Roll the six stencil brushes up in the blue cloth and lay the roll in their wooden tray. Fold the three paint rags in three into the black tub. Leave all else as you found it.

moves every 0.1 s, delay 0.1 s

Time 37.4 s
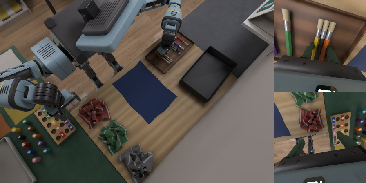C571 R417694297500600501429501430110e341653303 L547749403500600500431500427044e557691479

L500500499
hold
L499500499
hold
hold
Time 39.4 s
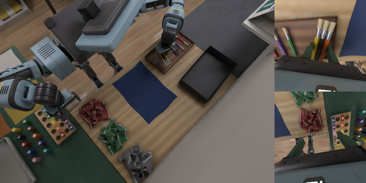C571 R417694297500600501429501430110e341653303 L544735393500600500413500451044e560685468

L492495479500515500500
L492496478500516500500e504494475
L491496477500516500500e503494475
L491497477499515500500e503496475
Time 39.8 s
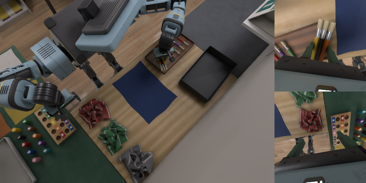C571 R417694297500600501429501430110e341653303 L540732383500600500403500476044e562683457

L491498477499515500500e502498475
L491498477500515500500e500497475
L491499477500515500500e499497475
L490500476500515500500
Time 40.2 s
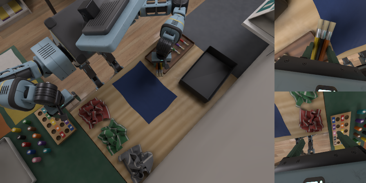C571 R417694297500600501429501430110e341653303 L536731373500600500400500499044e563681446

L490501475500515500500
L490502473499515501500
L489503472499515501500
L488504471499515500500
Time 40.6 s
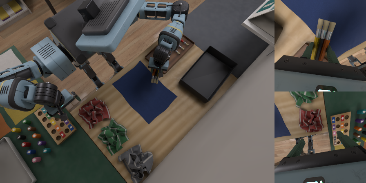C571 R417694297500600501429501430110e341653303 L532732363500600500402500520044e562682433

L488505470500515500500
L488505471500515500500e491500470
L488506472499515500500e490499472
L489507473499515500500
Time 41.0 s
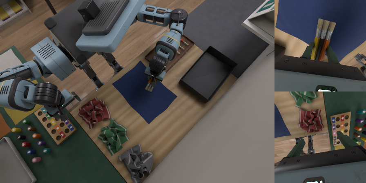C571 R417694297500600501429501430110e341653303 L527734350500600501409499542044e558683420

L489508475499515500500
L490509478500515500500
L491509480500515500500
L492516483499512500500
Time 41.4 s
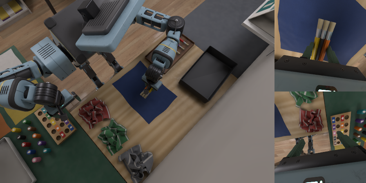C571 R417694297500600501429501430110e341653303 L522738338500600501423499564044e554684409

L493522487499509500500
L495520492500506500500
L496515495500504500500
L499508498
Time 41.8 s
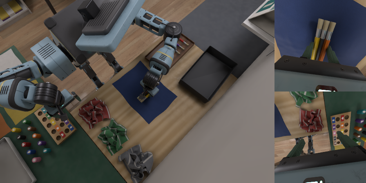C571 R417694297500600501429501430110e341653303 L519746332500600501432499573044e551689403

hold
L500500500
hold
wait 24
L500502500
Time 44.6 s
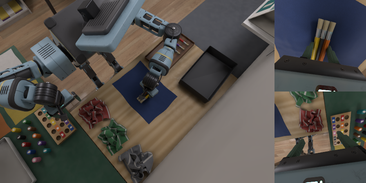C571 R417694297500600501429501430110e341653303 L519748332500600500433500574044e550690402

L500505500
L500507500
L500506500
L500503500
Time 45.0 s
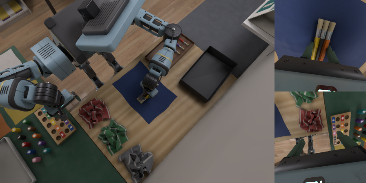C571 R417694297500600501429501430110e341653303 L519749332500600500433500574044e550692402

L500501500
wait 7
L500501500500500500514
hold
hold
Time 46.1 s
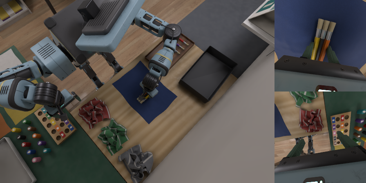C571 R417694297500600501429501430110e341653303 L519750332500600500433500574044e550692402

hold
hold
hold
L500494500e500493500
L500487500
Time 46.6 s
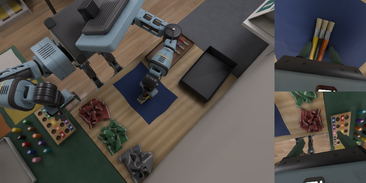C571 R417694297500600501429501430110e341653303 L519750332500600500433500574058e550692402

L500482500
L500484500
L501490500
hold
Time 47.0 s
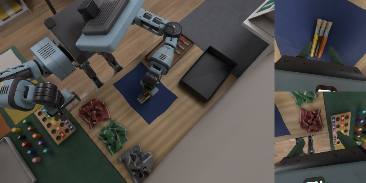C571 R417694297500600501429501430110e341653303 L519744332500600500433500574058e550688402

L500500500
hold
L500499501500500500540
L503493506500498500540
L507486512500495500540
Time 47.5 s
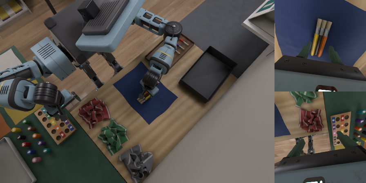C571 R417694297500600501429501430110e341653303 L519743332500600500433500574058e550687402

L512480520500492500537
L515478526500489500500
L516484529501486499500e512489527
L515492529501485498500e511491528
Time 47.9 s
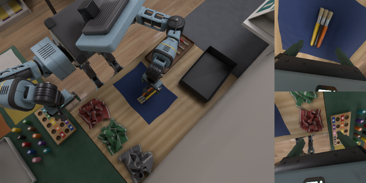C571 R417694297501600501429501430110e341653303 L523735340500600499424500565110e555684411

L514495528501485498500e510494528
L514495528501484499500
L514496528501484499500
L514496528501484498500
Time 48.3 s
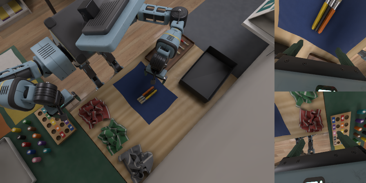C571 R417694297501600501429501430110e341653303 L530732353502600501411502546110e559681423

L513496528501484498500
L513497528501485498500
L514497529501485498500
L514497529501484498500e502497529
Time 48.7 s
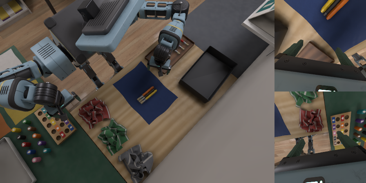C571 R417694297501600501429501430110e341653303 L535730364504600502403504526110e562680436

L514498529501484499500e501497530
L514499529501485499500e500500529
L515499529501485498500e499500530
L516499530501484498500
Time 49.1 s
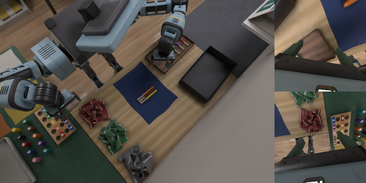C571 R417694297501600501429501430110e341653303 L542729379506600504400506499110e563680449

L516499530501484498500
L517499530501485498500
L518501531501485497500
L519503532501484497500
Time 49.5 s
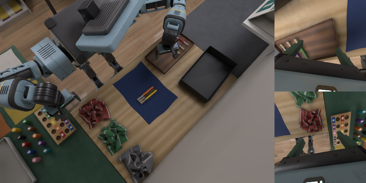C571 R417694297501600501429501430110e341653303 L548729390507600507403509478110e561681463

L520504532500484497500
L520505533500485496500
L521507533501485496500
L521509533501485497500
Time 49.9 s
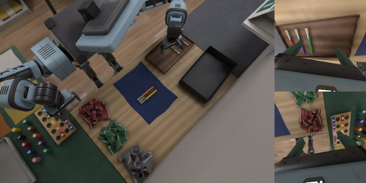C571 R417694297501600501429501430110e341653303 L556730405510599509411513455110e557685478

L522510534500485497500
L522509533500485496500
L518507526500488497500
L512505518501492498500
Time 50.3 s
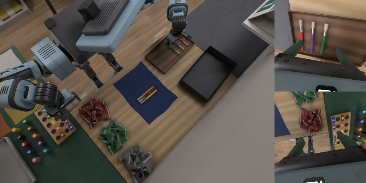C571 R417694297501600501429501430110e341653303 L567735421513598512427518434110e551689491

L506503509501496499500
hold
hold
hold
L500503500
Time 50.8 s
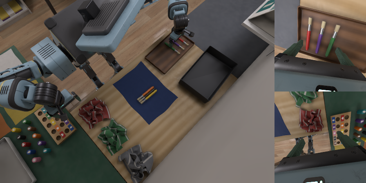C571 R417694297500600501429501430110e341653303 L570736426513598514432519429110e549690494

L500506500
L500510500
L499512500
L499513500
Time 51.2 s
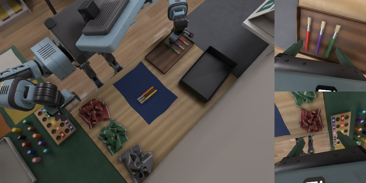C571 R417694297500600501429501430110e341653303 L570739426514598514432519429110e549690494

L500513501
L501512502
L502510503
L505506505
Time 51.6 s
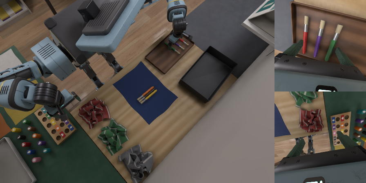C571 R417694297500600501429501430110e341653303 L570744426513598514432519429110e549691495

L507502508499500500500
L507501507498500501500
L505501505497500503500
L503502503495500505500
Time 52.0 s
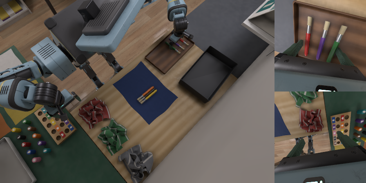C571 R417694297500600501429501430110e341653303 L572746429513598513432518429110e547691497

L502503502495500505500
L501505501495500505500
L501506500495500506500
L500505500495500505500
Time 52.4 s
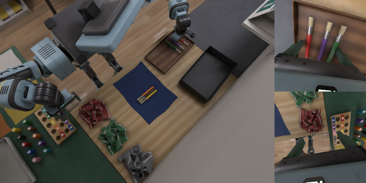C571 R417694297500600501429501430110e341653303 L574748430505600505431507428110e545692500

L499504499497500503500
hold
hold
hold
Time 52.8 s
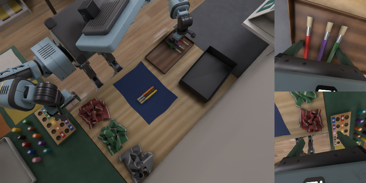C571 R417694297501600501429501430110e341653303 L574749430500600500431500428110e544692501

hold
L498500498500500500497
L496500496
L497500497500500500497
L499500499500500500497
hold
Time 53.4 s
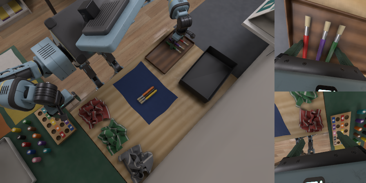C571 R417694297500600501429501430110e341653303 L573749429500600500431500428106e544692500

L500500500500500500497
hold
L500500500500500500497
hold
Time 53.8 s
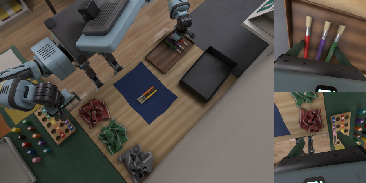C571 R417694297500600501429501430110e341653303 L572749429500600500431500428101e544692500

L500500500500500500497
hold
L500500500500500500497
hold
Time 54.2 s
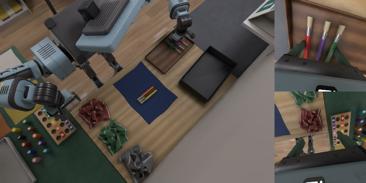C571 R417694297500600501429501430110e341653303 L572749429500600500431500428095e544692500

L500500500500500500497
hold
L500500500500500500497
hold
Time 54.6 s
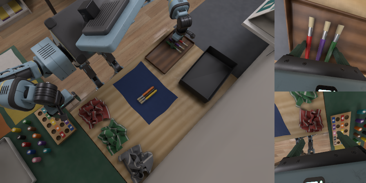C571 R417694297500600501429501430110e341653303 L572749429500600500431500428089e544692500

L500500500500500500497
hold
L500500500500500500497
hold
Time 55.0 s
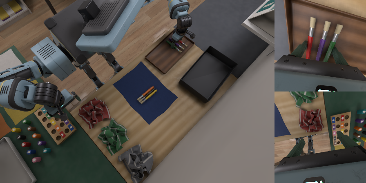C571 R417694297500600501429501430110e341653303 L572749429500600500431500428083e544692500

L500500500500500500497
hold
L500500500500500500497
hold
